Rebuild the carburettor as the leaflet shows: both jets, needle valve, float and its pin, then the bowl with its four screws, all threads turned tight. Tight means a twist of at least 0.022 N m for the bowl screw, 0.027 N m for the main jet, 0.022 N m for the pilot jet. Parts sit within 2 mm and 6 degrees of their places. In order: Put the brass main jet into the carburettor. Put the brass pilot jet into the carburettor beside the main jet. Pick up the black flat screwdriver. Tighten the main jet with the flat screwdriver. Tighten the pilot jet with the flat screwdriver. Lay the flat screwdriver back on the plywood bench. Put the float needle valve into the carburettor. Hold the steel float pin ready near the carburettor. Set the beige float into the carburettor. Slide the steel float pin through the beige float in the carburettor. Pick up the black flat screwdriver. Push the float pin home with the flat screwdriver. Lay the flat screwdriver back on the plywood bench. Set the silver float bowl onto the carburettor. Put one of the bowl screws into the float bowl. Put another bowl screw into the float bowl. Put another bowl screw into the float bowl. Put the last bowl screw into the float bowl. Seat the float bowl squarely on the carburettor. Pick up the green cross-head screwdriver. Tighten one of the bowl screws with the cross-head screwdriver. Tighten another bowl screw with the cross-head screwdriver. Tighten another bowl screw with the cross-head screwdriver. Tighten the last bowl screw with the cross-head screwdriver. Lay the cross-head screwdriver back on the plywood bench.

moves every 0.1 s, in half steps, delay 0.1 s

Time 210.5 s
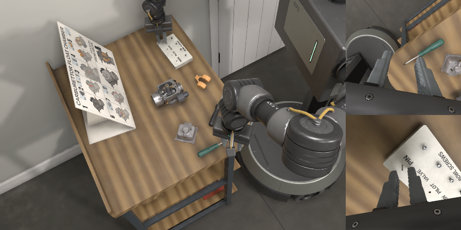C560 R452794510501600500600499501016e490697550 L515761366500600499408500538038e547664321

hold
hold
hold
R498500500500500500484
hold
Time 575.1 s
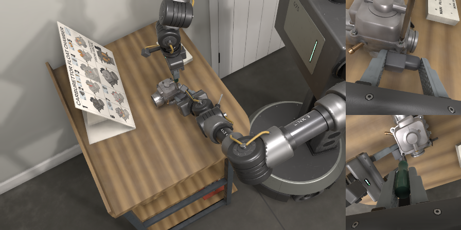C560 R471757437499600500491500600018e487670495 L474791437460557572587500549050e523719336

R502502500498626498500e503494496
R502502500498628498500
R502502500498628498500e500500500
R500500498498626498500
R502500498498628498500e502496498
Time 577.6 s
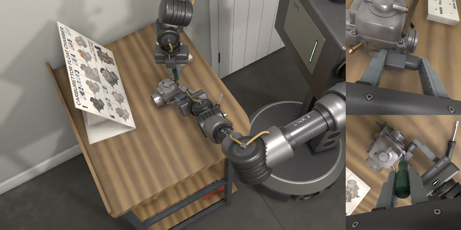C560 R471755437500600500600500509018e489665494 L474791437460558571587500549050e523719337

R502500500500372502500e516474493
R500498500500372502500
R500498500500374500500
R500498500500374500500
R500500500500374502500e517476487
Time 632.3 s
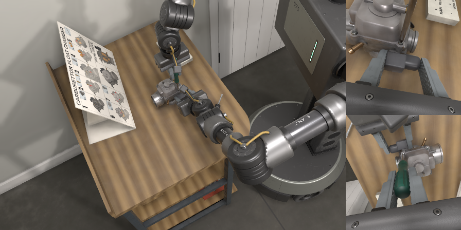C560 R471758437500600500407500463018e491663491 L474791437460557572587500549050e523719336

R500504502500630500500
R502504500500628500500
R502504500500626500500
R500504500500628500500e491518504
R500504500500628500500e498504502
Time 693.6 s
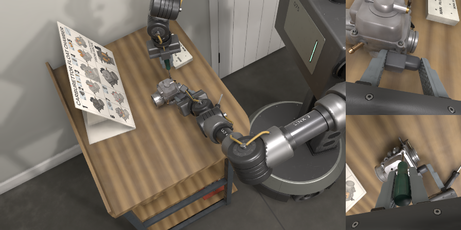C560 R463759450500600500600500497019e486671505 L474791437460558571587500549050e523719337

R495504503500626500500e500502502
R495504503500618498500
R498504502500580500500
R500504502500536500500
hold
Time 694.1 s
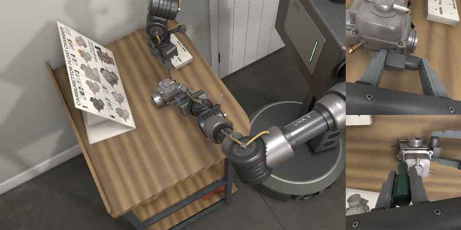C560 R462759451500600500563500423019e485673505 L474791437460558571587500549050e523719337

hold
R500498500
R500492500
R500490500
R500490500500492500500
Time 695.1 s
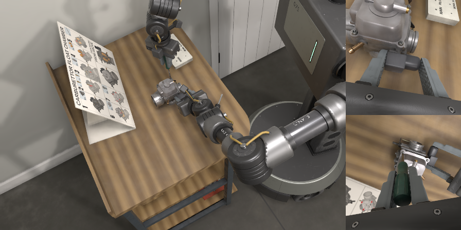C560 R462758451500600500595500469018e487669504 L474791437460558572587500549050e523719336

R506500501500374500500
R506498501500374500500
R506498503500374500500e513474494
R506498503498372500500
R503498505498372500500e508486501
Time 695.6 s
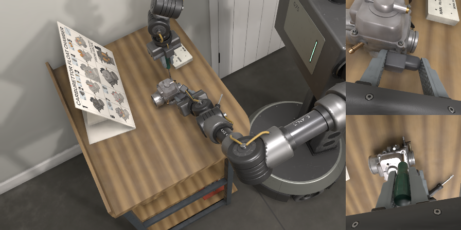C560 R464758451500600500580500560018e489665503 L474791437460558572587500549050e523719336

R501500506500374500500
R501500506500374500500e499502506
R501500504500374500500
R499500504498374500500e497504508
R497500506500372500500
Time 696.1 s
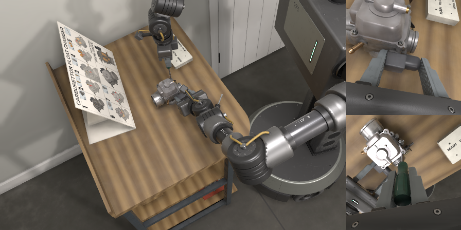C560 R464758452501600500475500597018e490663504 L474791437460558572587500549050e523719336

R497500506500374500500e499502506
R495498503500374502500
R495500503498374500500e497506508
R496498501498372500500e498502502
R496500501500374500500e498504500
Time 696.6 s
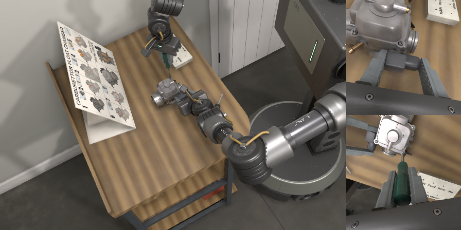C560 R463758453500600500403500524018e490663505 L474791437460558572587500549050e523719336

R494498499500374500500e498504498
R494500497500380500500
R496500497500422500500
R500500500500464500500
hold
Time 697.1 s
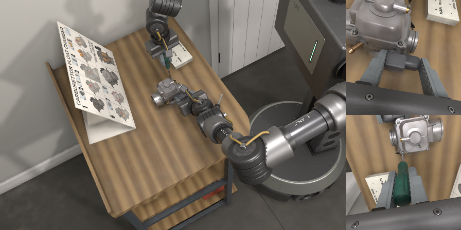C560 R462758453500600500418500443018e490663504 L474791437460558572587500549050e523719336

hold
R500502500
R500504500
R500508500
R500508500
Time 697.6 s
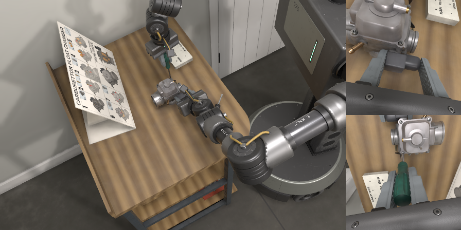C560 R462758453501600500420500440018e490663504 L474791437460558572587500549050e523719336

R500506500
hold
hold
R502502500500546500500
R504504503500594500500
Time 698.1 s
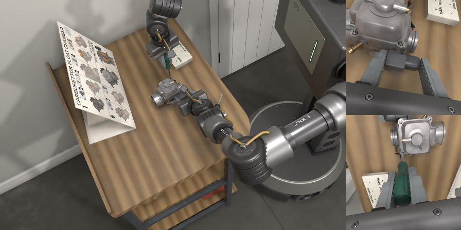C560 R462759453500600500415500447018e489664504 L474791437460558572587500549050e523719336

R506504503500624500500
R506504501500628500500
R506504499500630500500
R507504497500630500500
R505504497500628500500
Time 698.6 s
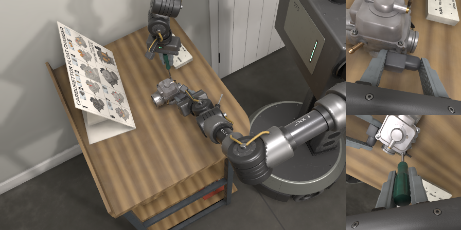C560 R464759453500600500412500548018e486670507 L474791437460558572587500549050e523719336

R505504497500626498500e494514501
R503504496500628498500e498504498
R503504494500630500500e499502496
R501504494500630500500e501498494
R499504494500630500500
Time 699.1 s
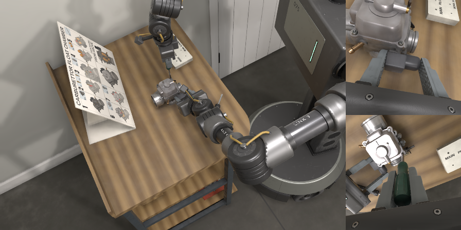C560 R464759452500600500500500600018e486671507 L474791437460558572587500549050e523719337

R499504494500628500500e499502494
R497504495500628500500e499502494
R497504495500628500500e501500496
R494504497500630500500e499502496
R494504497500628500500e497506493
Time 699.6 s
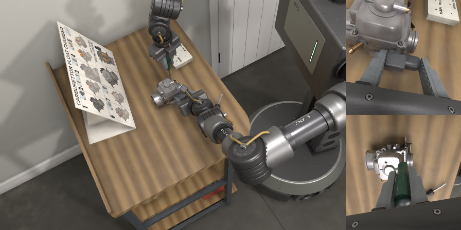C560 R464759451500600500587500548018e486672505 L474791437460558572587500549050e523719336

R494504499500628500500e500500498
R496504499500628500500
R496504501500630500500e500502502
R495504503500628500500e498504502
R495504503500620500500
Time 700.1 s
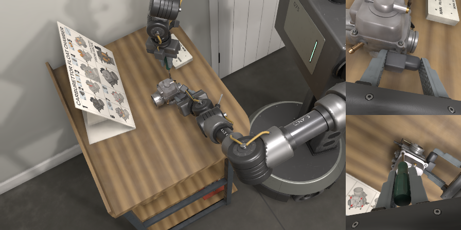C560 R462759451500600500590500455018e485672505 L474791437460558571587500549050e523719336

R498504502500580500500
R498504502500538500500
hold
R500502500
R500498500
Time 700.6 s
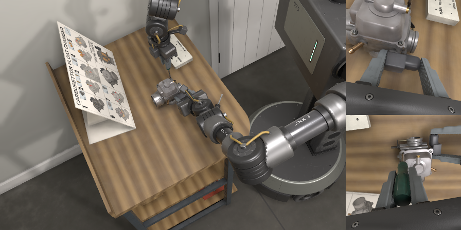C560 R462759451500600500560500420018e485674506 L474791437460558572587500549050e523719337

R500492500
R500490500
R500490500500492500500
R502494498500452500500
R503498496500408500500
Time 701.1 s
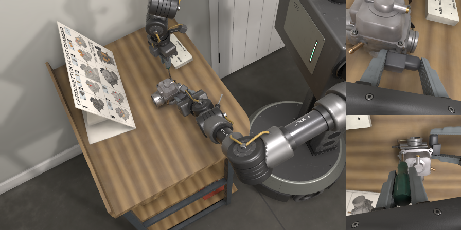C560 R462758451500600500568500427018e485672506 L474791437460558572587500549050e523719336

R505500497500380500500
R505500497500374500500e509478494
R506498501500374500500
R506498501500374500500
R506500501500374500500e513474496
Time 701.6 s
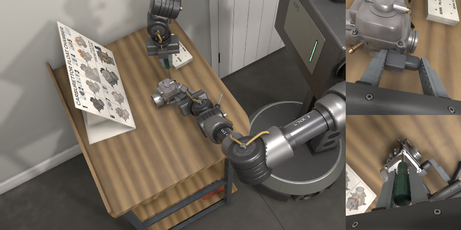C560 R463758451500600500599500512018e487669504 L474791437460557572587500549050e523719337

R504500503500376500500
R503498505500374500500
R505498505498374500500
R503500507498372500500e506490503
R501500506500372500500
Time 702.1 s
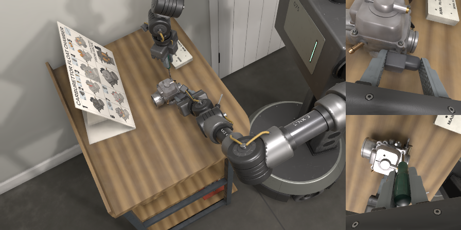C560 R464758451500600500538500592018e489663503 L474791437460557572587500549050e523719337

R499500506500372500500e499502504
R499498504500372500500
R497500506500374500500e497506508
R497498504500374500500
R497500504500372500500e497506506
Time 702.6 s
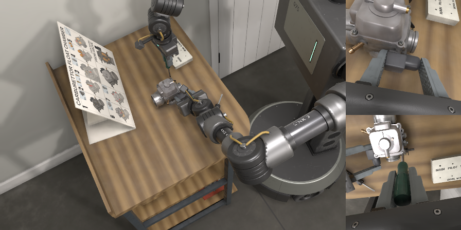C560 R464758453500600500429500570018e490663504 L474791437460558572587500549050e523719336

R496498501498374500500
R496500501498372500500e495508505
R494500501500372500500
R494500499500372500500e496506499
R494498497500380500500e498506500
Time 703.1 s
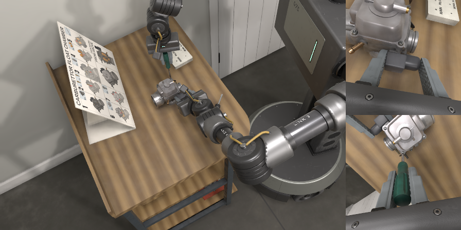C560 R462758453500600500404500471018e490663504 L474791437460557572587500549050e523719336

R498500500500422500500
R500500502500466500500
R500500500
hold
R500502500500500500500
R500504500
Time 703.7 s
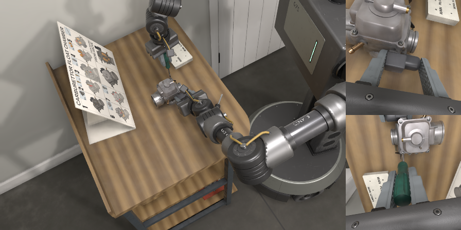C560 R462758453501600500420500440018e489664504 L474791437460557572587500549050e523719336

R500506500
R500508500
R500506500
R502504500
hold
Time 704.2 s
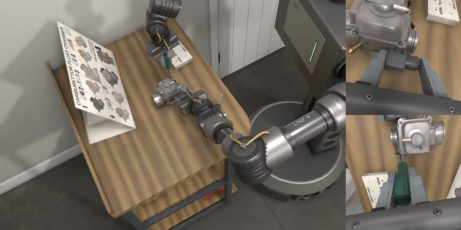C560 R462759453501600500420501440018e489665504 L474791437460558572587500549050e523719336

hold
hold
R502502500500546500500
R504504503500594500500
R506504503500624500500
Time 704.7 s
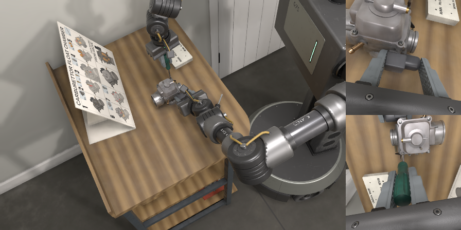C560 R462759453500600500410500455018e488666505 L474791437460558572587500549050e523719336

R506504501500628500500
R504504499500628500500
R504504499500628500500e491520506
R505504497500628500500
R505504497500630500500e498504500
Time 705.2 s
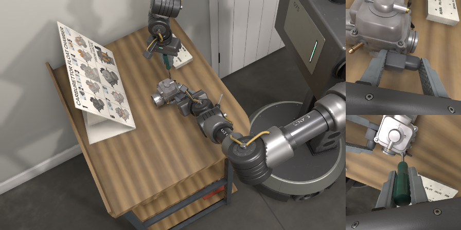C560 R464759453500600500417500556018e486671507 L474791437460558572587500549050e523719337

R503504496500628500500
R501504494500628500500e501500496
R501504494500630500500e499502494
R499504494500628500500e501498496
R499504496500628500500e499502496
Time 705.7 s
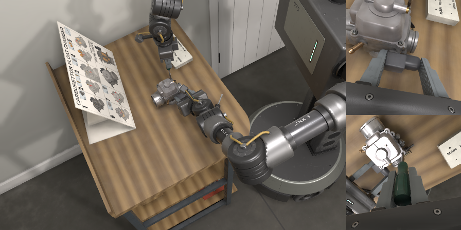C560 R464759452500600500500500600018e486671506 L474791437460557572587500549050e523719336

R497504495500628500500
R497504495500628500500e499502496
R494504497500628500500e501500496
R494504497500628500500e501498496
R494504499500630500500e500502498
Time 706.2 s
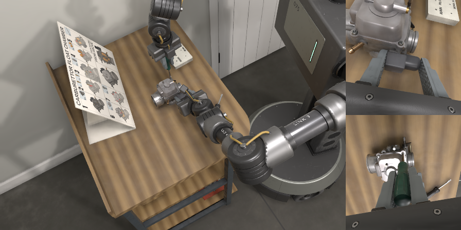C560 R463759451500600500592500540018e485672505 L474791437460557572587500549050e523719337

R494504501500630500500
R494504501500628500500e500500502
R493502503500628500500
R495502503500620500500e500500502
R498502502500580500500
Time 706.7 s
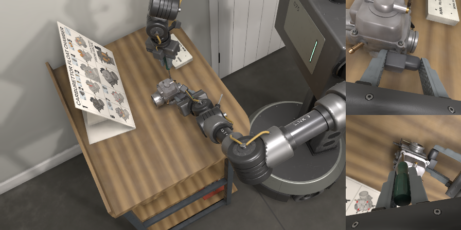C560 R462759451500600500584500446018e485672505 L474791437460558572587500549050e523719337

R498502502500536500500
hold
R500502500
R500496500e504490501
R500490500e508482499
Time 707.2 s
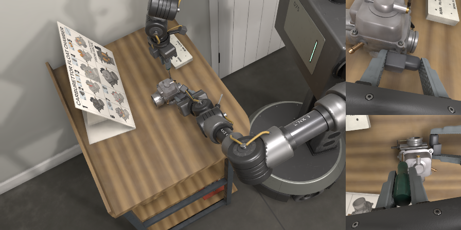C560 R462759451501600500560500420018e485672505 L474791437460558572587500549050e523719336

R500488500e508482499
R500492500500492500500
R502496498500452500500
R502498498500408500500
R505498497500380500500
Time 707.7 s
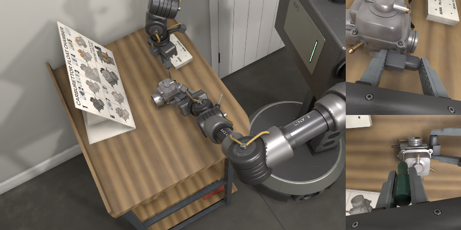C560 R462758451501600500568500427018e486669505 L474791437460557572587500549050e523719336

R504498499498376500500
R506498499498374500500
R506500501500372500500
R506500501500374502500e514474490
R506500503500374502500e509482497
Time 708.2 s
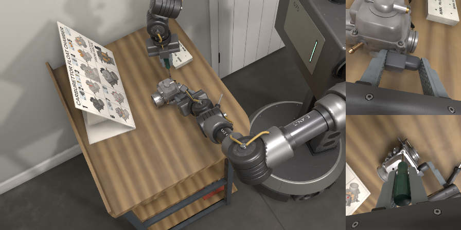C560 R463758451501600500595499532018e489664503 L474791437460557572587500549050e523719336

R505498505500372500500
R503500505500372500500e499500506
R501498504498374500500
R501500504498372500500e498504510
R499498506500372500500e499502506
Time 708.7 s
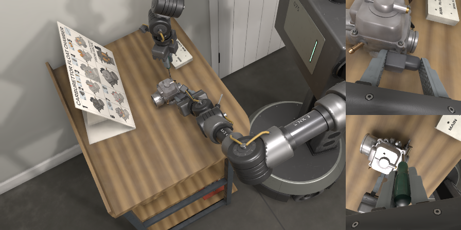C560 R464758452500600500517500599018e490662504 L474791437460557572587500549050e523719336

R499500506500374500500
R497500506500374500500e500500502
R497500504500372500500
R497500504500374500500e497504504
R496498501498372500500
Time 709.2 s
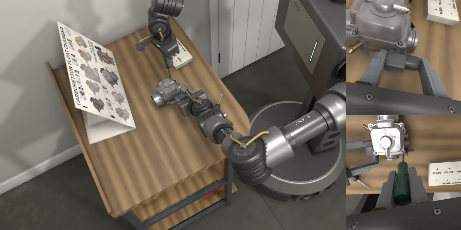C560 R464758453501600500429500571018e490663504 L474791437460557572587500549050e523719336

R495500503498374500500e497506506
R494498501500372500500e500502500
R494500499500372502500e496508499
R494498497500380500500e497506495
R498500498500422500500
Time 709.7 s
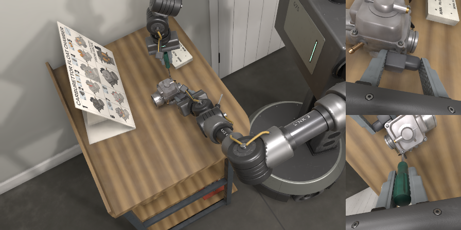C560 R462758453500600500404500471018e489663504 L474791437460557572587500549050e523719336

R500500500500464500500
hold
R500502502
hold
R500504500
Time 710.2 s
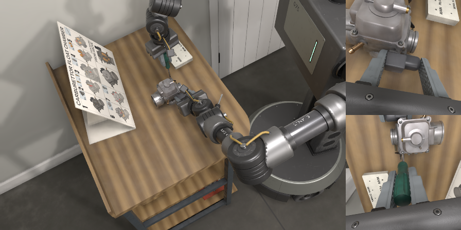C560 R462758453500600500420500440018e489664504 L474791437460557572587500549050e523719336

R500506500
R500508500
R502506500
hold
hold
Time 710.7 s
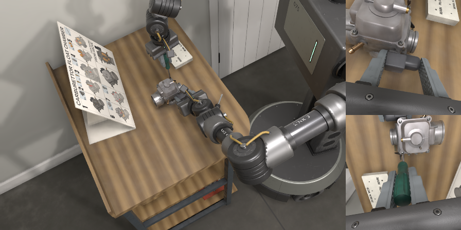C560 R462759453500600500420500440018e489664504 L474791437460557572587500549050e523719336

hold
R502498500
R502492498
R502490498
hold
hold
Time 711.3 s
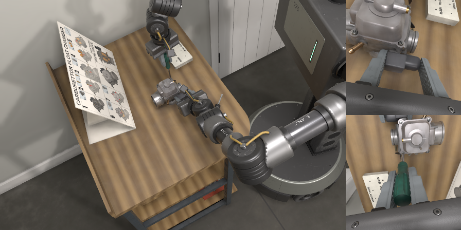C560 R462758453500600500420500440018e489664504 L474791437460557572587500549050e523719336

R500502500
hold
R500504500
R500506500
R500508500
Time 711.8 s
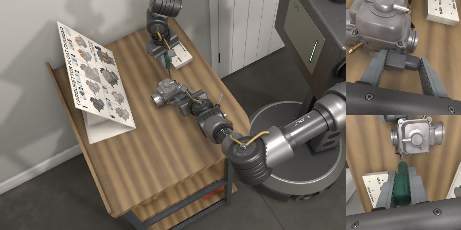C560 R462758453500600500420500440018e489664504 L474791437460557572587500549050e523719336

R500506500
hold
hold
R500496500
R500492502
R500490502
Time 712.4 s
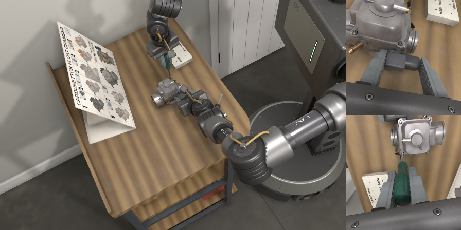C560 R462759453500600500420500440018e489664504 L474791437460557572587500549050e523719336

R500488502
R500476500
R498464500
R500472498
hold
